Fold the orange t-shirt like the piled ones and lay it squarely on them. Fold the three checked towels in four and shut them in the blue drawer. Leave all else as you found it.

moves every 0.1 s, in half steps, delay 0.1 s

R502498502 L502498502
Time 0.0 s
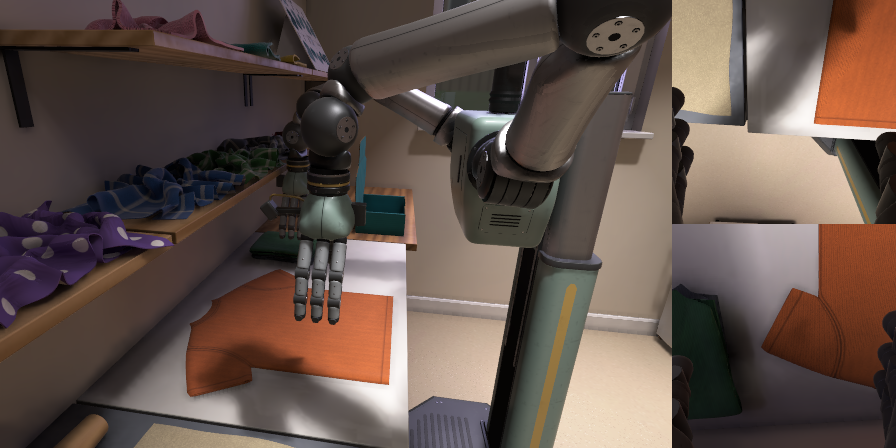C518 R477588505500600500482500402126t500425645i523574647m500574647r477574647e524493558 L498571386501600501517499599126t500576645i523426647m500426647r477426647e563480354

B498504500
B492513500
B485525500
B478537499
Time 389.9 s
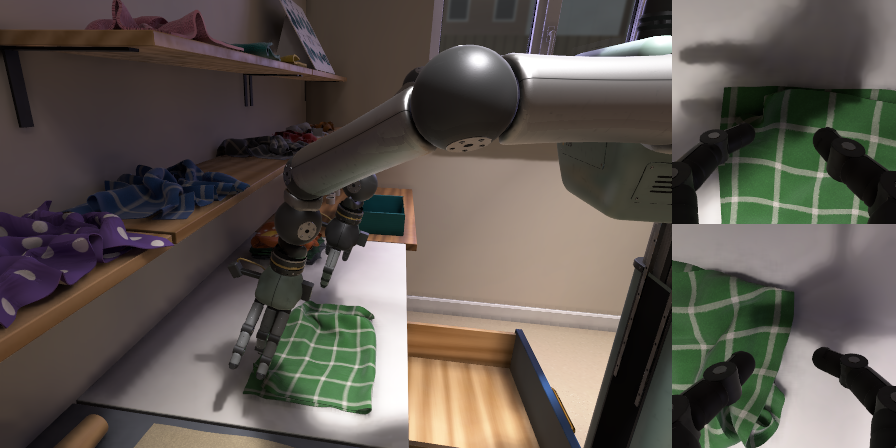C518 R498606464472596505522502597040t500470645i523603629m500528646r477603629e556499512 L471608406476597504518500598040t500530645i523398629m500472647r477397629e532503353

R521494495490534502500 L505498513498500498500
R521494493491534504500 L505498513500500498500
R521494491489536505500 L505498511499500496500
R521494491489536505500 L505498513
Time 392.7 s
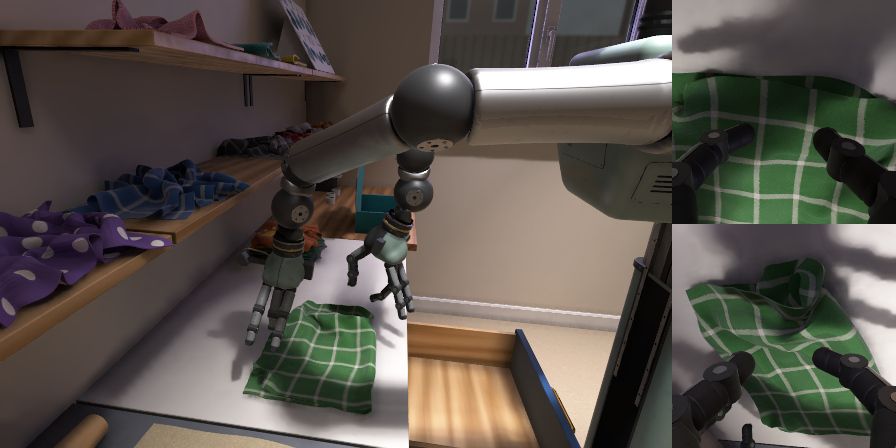C518 R518603444463593506575534443040t500470645i523603629m500528646r477603629e554505505 L474609424489599502518500598040t500530645i523398629m500472647r477397629e530506374

R504500483488534503500e494494475 L504502507500500498500
R504502481488534503500e494494473 L504500507500500498500
R504504479486534503500e495500479 L506502507500500498500
R506506480486534503500e495496477 L506502507500500498500
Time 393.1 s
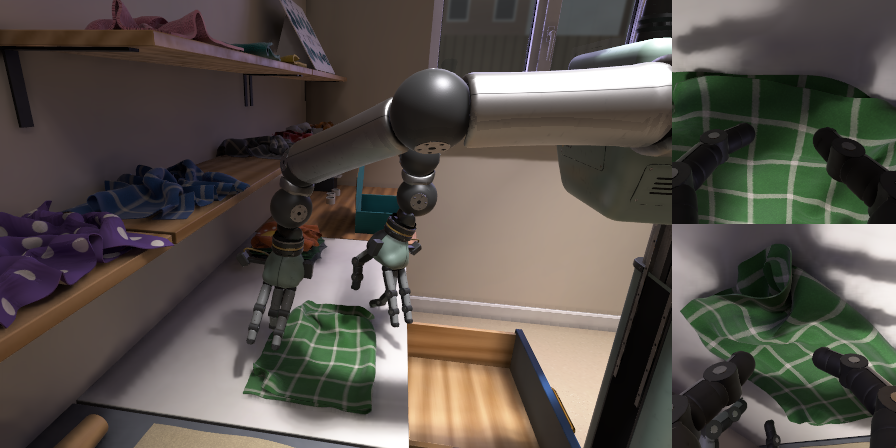C518 R518604440463593507557529423040t500470645i523603629m500528646r477603629e553505499 L475610426491600502518500598040t500530645i523398629m500472647r477397629e530507377

R504508481486534503500e497500476 L504502507500500498500
R504510481486532503500 L504502507500500498500
R502512479486532503500 L504504507498500498500
R502514479486534503500 L504504507498500498500
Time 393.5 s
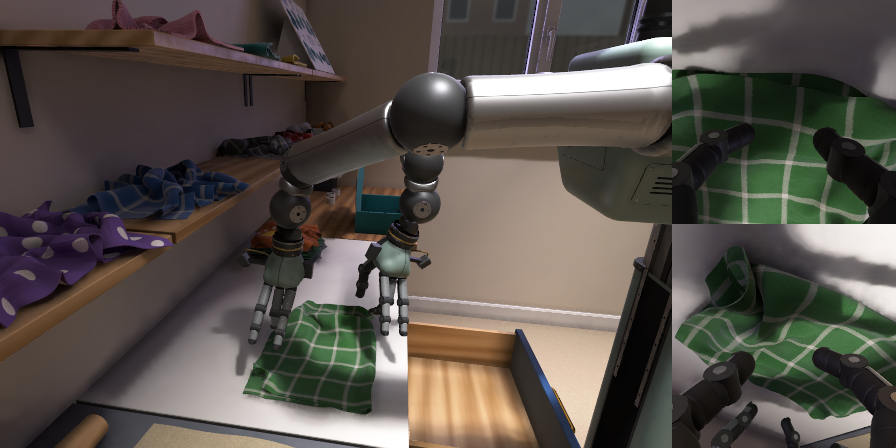C518 R518606435463593507535521409040t500470645i523603629m500528646r477603629e552506495 L475611427492600501518500598040t500530645i523398629m500472647r477397629e530508380

R503516477486534503500 L504504507500500498500
R501516475486534503500 L504504507500500498500
R501518475486534503500 L505506505500500498500
R500518473486532503500 L505508505500500498500
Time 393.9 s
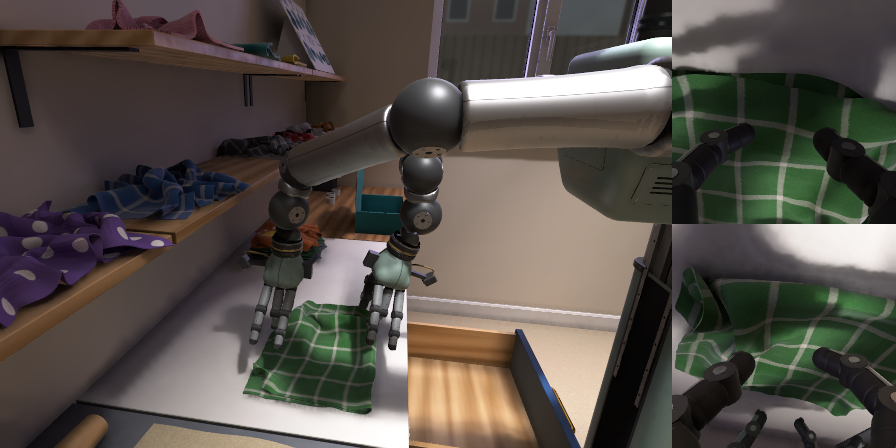C518 R518610430463593507509511401040t500470645i523603629m500528646r477603629e552512490 L475612429494600501518501598040t500530645i523398629m500472647r477397629e531509383

R498520474486530503500 L506510507
R499524476488528503500 L506512507
R500522482492522502500 L505512505
R501516485494514501500 L505508503
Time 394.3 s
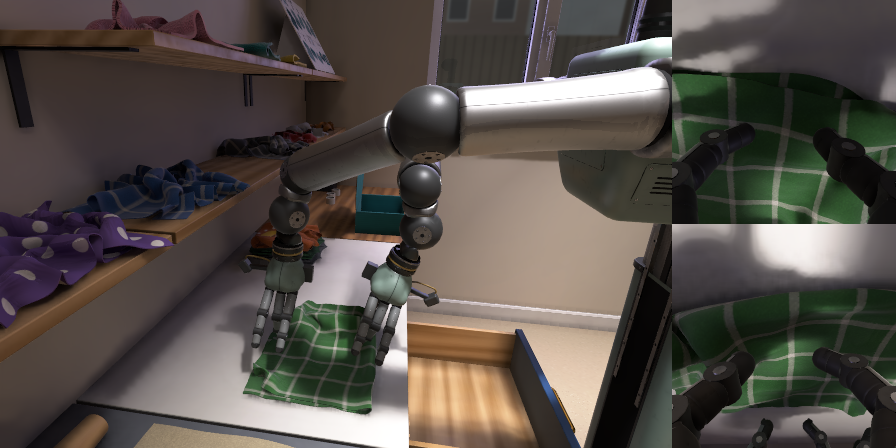C518 R518616424463593507487502401040t500470645i523603629m500528646r477603629e553518485 L476615430495600500518500598040t500530645i523398629m500472647r477397629e531512386

R503508493496508501500 L504504501
R502500500
hold
hold
R502502502 L502500502
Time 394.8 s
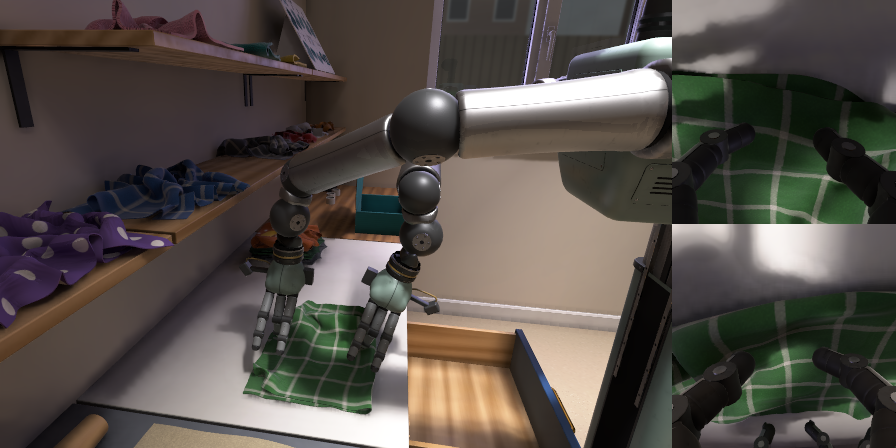C518 R517617423463593507482500402040t500470645i523603629m500528646r477603629e554521483 L476616430495600500518500598040t500530645i523398629m500472647r477397629e532513386

R505506503 L502504502
R505510503 L504510501
R505514503 L504514501
R505518503 L504516501
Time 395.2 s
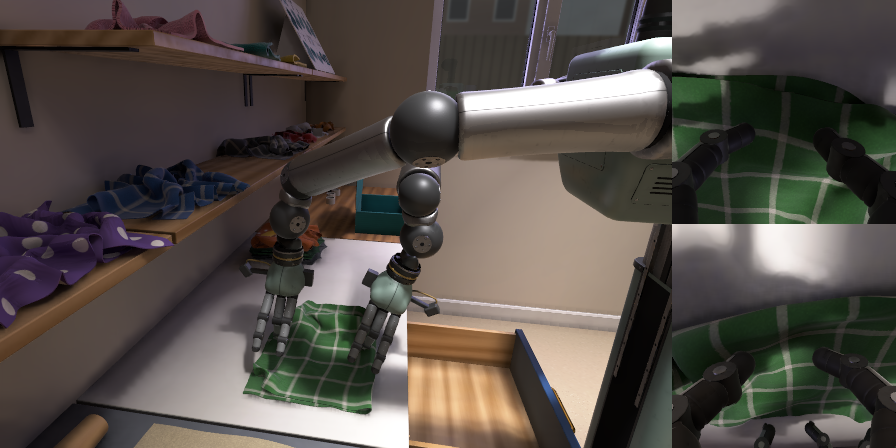C518 R518619423463593507482500402040t500470645i523603629m500528646r477603629e554521483 L476618430495600501518500598040t500530645i523398629m500472647r477397629e532514387

R503518503 L504516499
R502516502e502504498 L504516499
R502514500 L502516500
R502510500 L502512502
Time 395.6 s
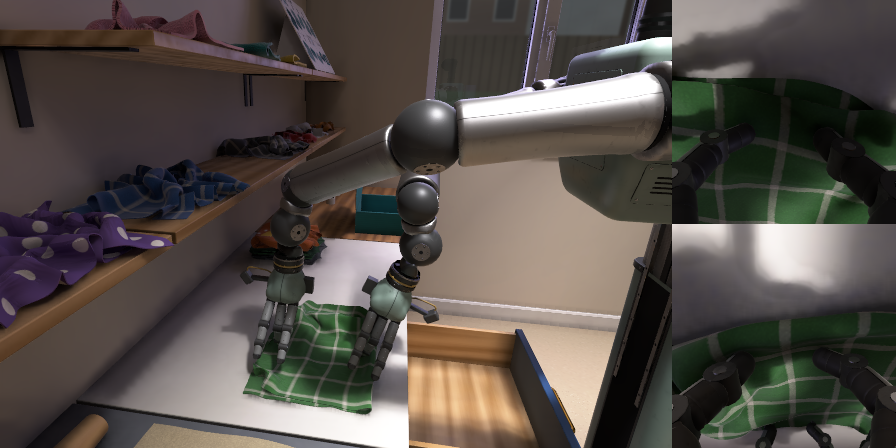C518 R518623424463593507482500402040t500470645i523603629m500528646r477603629e554523483 L476622431495600500518500598040t500530645i523398629m500472647r477397629e533516389

R502508502 L504508501
hold
hold
hold
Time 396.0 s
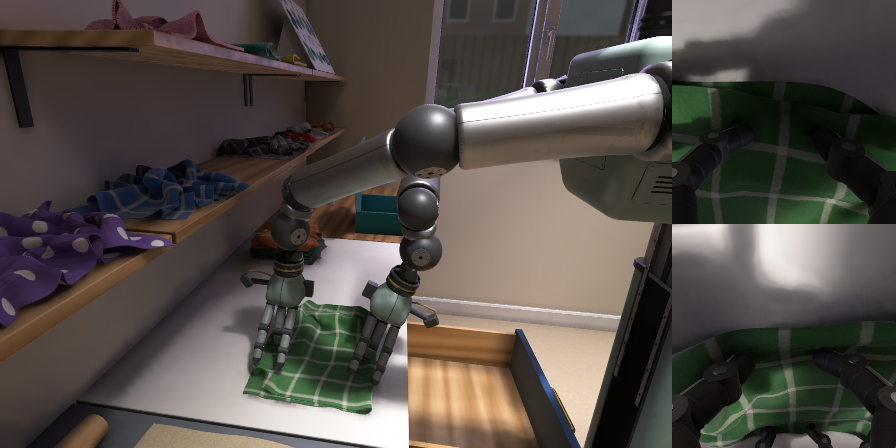C518 R518625424463593507482500402040t500470645i523603629m500528646r477603629e555524483 L476623431494600500518501598040t500530645i523398629m500472646r477397629e533518390

hold
hold
R500500500 Lt500500501
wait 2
Rt500501500
hold
Lm500501500
R502504502
R502510502
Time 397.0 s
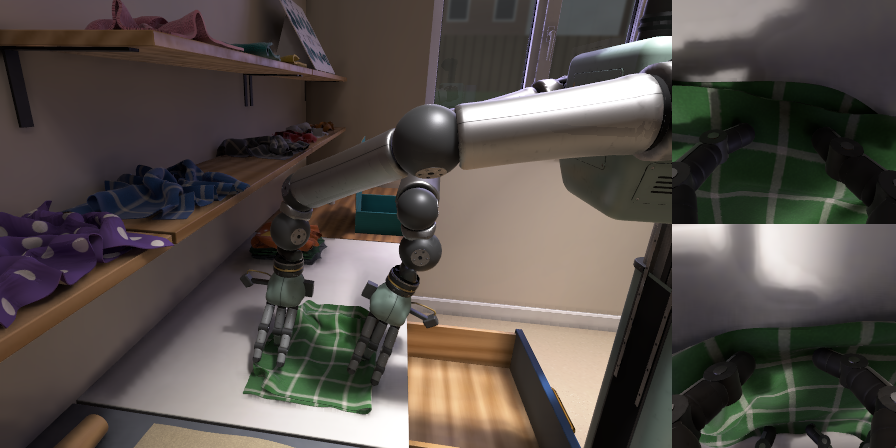C518 R518625424463593507482500402040t500471645i523603629m500528646r477603629e555524483 L476623431494600501518500598039t500529645i523398629m500472646r477397629e533518390

hold
R502510500 Lm500501501
Lt500501500
Rm500500501
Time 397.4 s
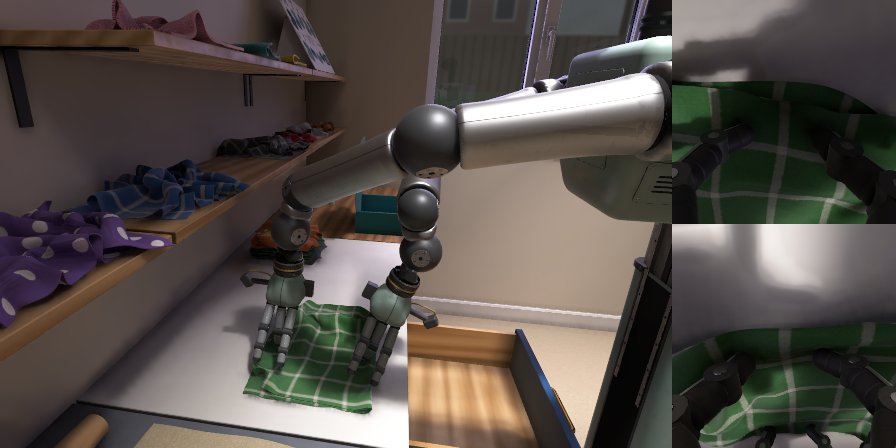C518 R518625424463592508482501402040t500471645i523603629m500528646r477603629e555525482 L476623431494600501518500598039t500529645i523398629m500472647r477397629e533518390

hold
Rt500500501 Lm500501500
Rm500501501
Rt500501500m500499500 Lt500498500m500503500
Rt500505500m500495500 Lt500495500m500506500
hold
Lt500495500m500505500
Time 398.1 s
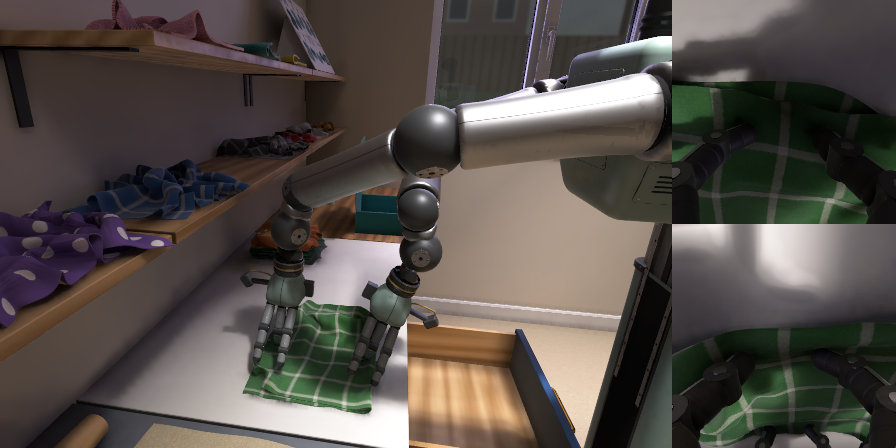C518 R518625424463592508482501402039t500470645i523603629m500527646r477603629e555525482 L476623431494600500518501598036t500528645i523398629m500474647r477397629e533518390

Rt500505500m500495500 Lt500495500m500505500
Lt500495500m500505500
Rt500505500m500496500 Lt500495500m500505500
Rm500496500 Lt500495500m500505500
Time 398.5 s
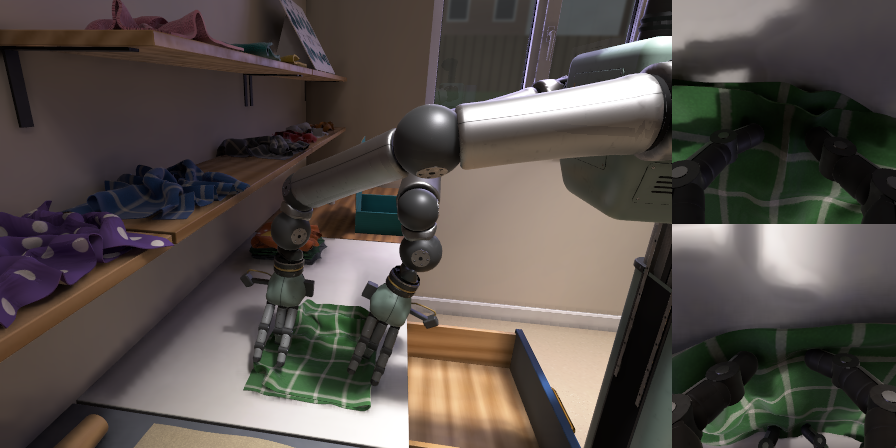C518 R518625424463592508482501402032t500472645i523603629m500522646r477603629e555525482 L476623431494600501518501598027t500524645i523398629m500479647r477397629e533518390

Rt500505500m500496500 Lt500495500m500505500
Rm500496500 Lt500495500m500505500
Rt500505500m500496500 Lt500495500m500505500
Rt500505500m500496500 Lt500495500m500505500
